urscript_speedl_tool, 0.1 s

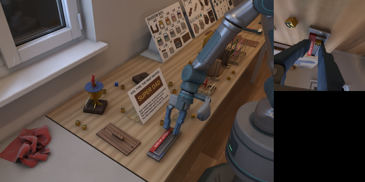R 152 743 705, -30 84 -46, 81 -3 -59, 28. Base. Camera 785, -1 60 80, 100 1 0

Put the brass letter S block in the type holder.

speedl(in_tool([-0.020, 0.005, -0.032, 0.00, 0.00, 0.00]), a=5)
rq_move(177)
set_base([0.000, 0.000, 0.00])
